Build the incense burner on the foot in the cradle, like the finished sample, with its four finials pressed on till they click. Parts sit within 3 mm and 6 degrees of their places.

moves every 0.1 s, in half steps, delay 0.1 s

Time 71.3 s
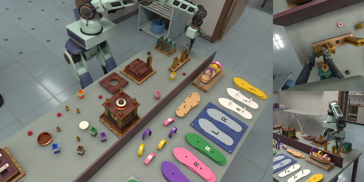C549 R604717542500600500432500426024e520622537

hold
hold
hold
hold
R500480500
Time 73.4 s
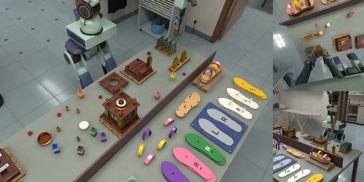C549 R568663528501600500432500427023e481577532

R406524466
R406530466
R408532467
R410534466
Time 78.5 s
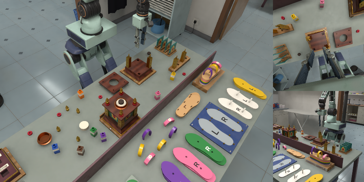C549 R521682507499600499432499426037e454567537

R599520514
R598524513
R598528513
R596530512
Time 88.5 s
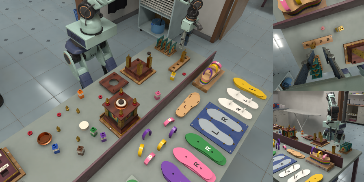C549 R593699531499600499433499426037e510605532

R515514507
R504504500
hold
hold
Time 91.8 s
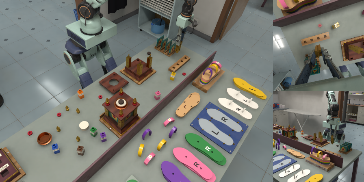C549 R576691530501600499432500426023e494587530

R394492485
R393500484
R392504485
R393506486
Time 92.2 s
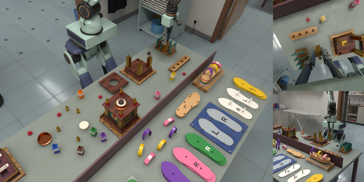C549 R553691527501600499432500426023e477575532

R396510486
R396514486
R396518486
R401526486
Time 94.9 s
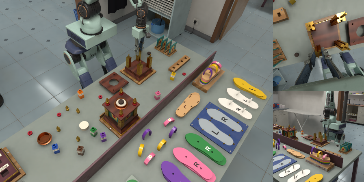C549 R516709522500600499433500426023e463569533

hold
hold
hold
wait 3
R502480501
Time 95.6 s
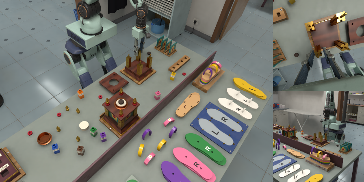C549 R516709521500600499433500426037e464569533

R502456501
R499434502
R501422503500498500481
R511434516500488500500
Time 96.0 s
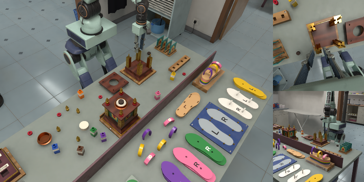C549 R516698522500600499433500426037e454566540

R522456532502476501500
R532478543502468501500
R535494547499464502500
R536504548500464500500
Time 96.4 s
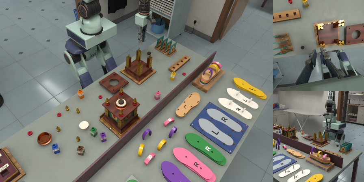C549 R521690529500600499448500415018e454566542

R535510550502464501500
R534512549500464500500
R535514550501462498500
R535518550501462498500
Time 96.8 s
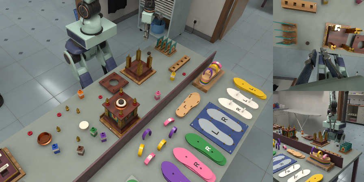C549 R529692540500600499474499404018e461568540

R536520548500462500500
R535520547500464500500e544518485
R535520550501464498500
R535520550501464498500
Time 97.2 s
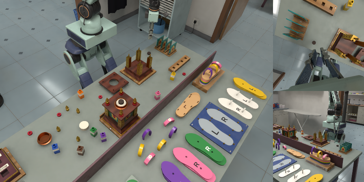C549 R537696551500600499502499400018e471572537

R535520550501464498500
R534522549500464500500
R535522547500464500500
R535522550503462499500
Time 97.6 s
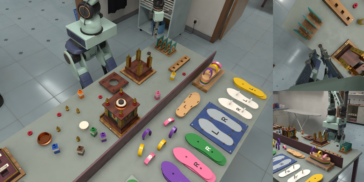C549 R544701561500600499530499405018e482577537

R535520550503462499500
R535520547500464500500
R535522550498464499500
R534520549501466498500
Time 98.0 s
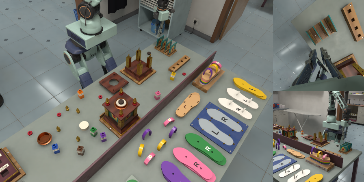C549 R552706572499600499556500417018e493584539

R532516543501468498500
R525516532501474498500
R514514523501484498500
R505508510501492498500
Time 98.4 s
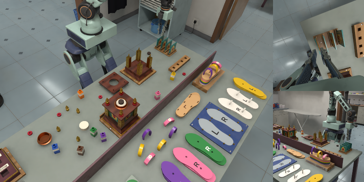C549 R558710581500600499572500431018e499590541

hold
hold
hold
hold
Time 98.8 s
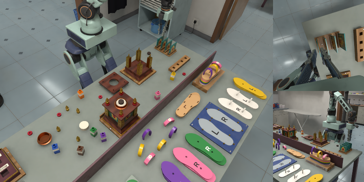C549 R559710582501600500574499433018e499590541

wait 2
R501510498
R502524497500502500500
R501538498
R502542501
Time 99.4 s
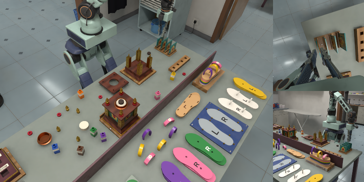C549 R559714581500600500573500432018e501592541

R500536500
R500524500
R500512500
R500504500
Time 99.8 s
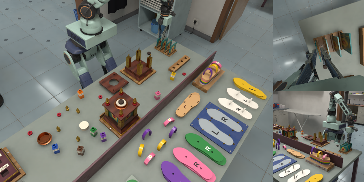C549 R559721581500600500573500432018e504595542

hold
R500498500500500500481
hold
R500500500
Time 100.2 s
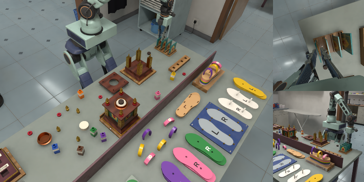C549 R559721581500600500573500432012e504595542

hold
hold
hold
hold
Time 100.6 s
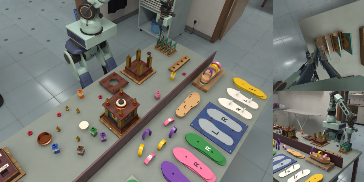C549 R559721581500600500573500432003e504595542

hold
R500484500
R500466500
R500446500
R498430496
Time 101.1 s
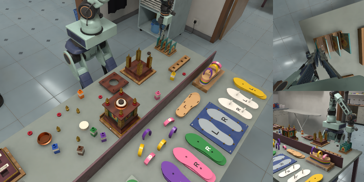C549 R559716581501600500573499432003e501591541

R495414485
R490406475
R483412459
R477422442
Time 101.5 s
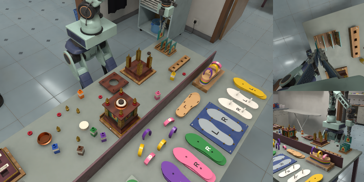C549 R558697577501600500573499432003e489582538

R470436426e437464469
R467448416
R464460413499498502500
R464466410
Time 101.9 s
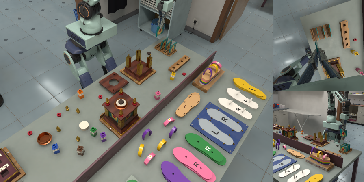C549 R551683560501600500573499432003e474574532

R465474408
R464478405
R462482402
R461484403
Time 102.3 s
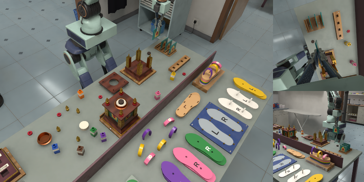C549 R543678539501600500574500433003e462569531

R461488403
R463490403
R463494403
R462502402
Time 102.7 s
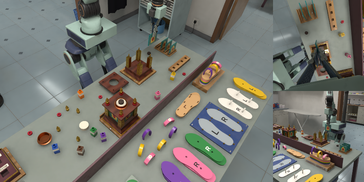C549 R534675518500600500574500432003e455567531

R463512407
R467520419
R478528444
R490532470
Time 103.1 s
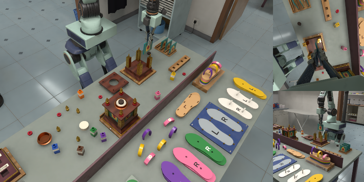C549 R526678499500600500574500432003e453568526

R496520491
hold
hold
R500500500
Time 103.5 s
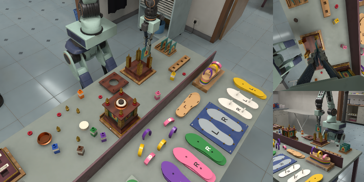C549 R525682497500600499574500432003e454569525

hold
hold
hold
R499514497
R499530497
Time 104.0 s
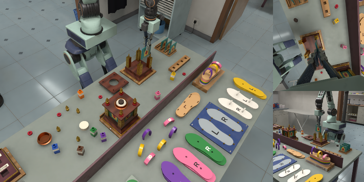C549 R525683497500600499574500432003e454569524

R499536497
R500532500
R500526500
R500518500
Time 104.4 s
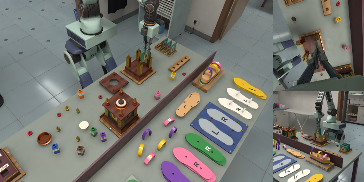C549 R525690496500600500574500433003e457571521

hold
hold
hold
R500518500
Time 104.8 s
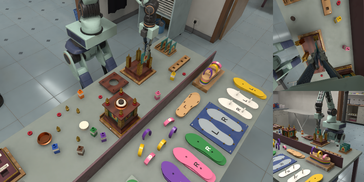C549 R525691497500600500574500433003e457571521

R498536499
R500548500
R500552500
R500556500
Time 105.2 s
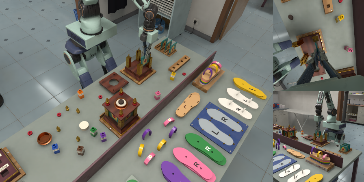C549 R525701496500600500574500433003e461574516

R500550500
R500538500
R500524500
R500512500
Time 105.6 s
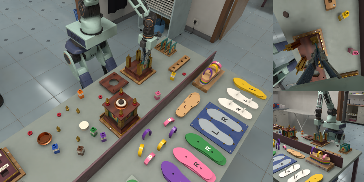C549 R525710497500600500574500433003e465577512

hold
hold
R498500499500500500513
hold
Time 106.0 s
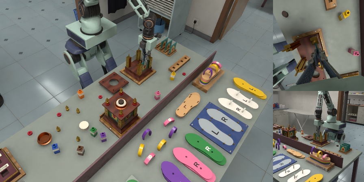C549 R525710496500600500574500433007e465577512

hold
hold
hold
hold
R500480500
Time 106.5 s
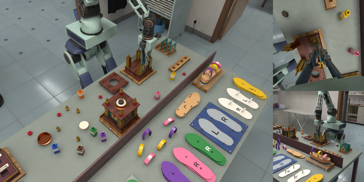C549 R525710496500600500574500433019e465577512

R502458501
R505434508
R508420517
R519426538
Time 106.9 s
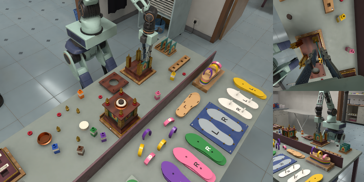C549 R526696498500600499574499433019e460572519

R531446561
R543472580
R547494588e526506507
R546512589
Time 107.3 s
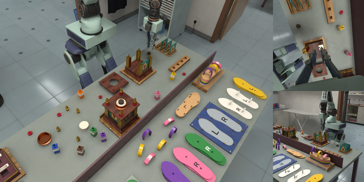C549 R535689514500600499574499433019e462571524

R544520585
R546524586
R546528586
R547530585
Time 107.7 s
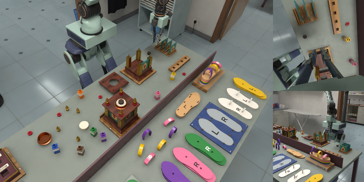C549 R545694533500600499574500433019e473575525

R544530585
R544532585
R544534585
R544534585
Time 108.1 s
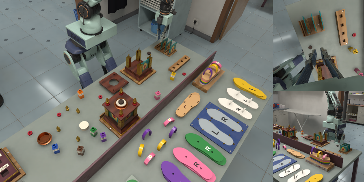C549 R555701552500600499574500433019e486581529

R543530583
R543528580
R539528575
R528522554
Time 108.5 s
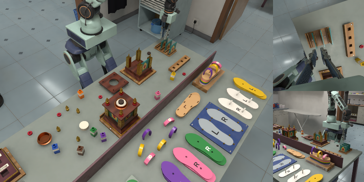C549 R564708570500600499574500432019e499590537

R519516535
R508508517
hold
hold
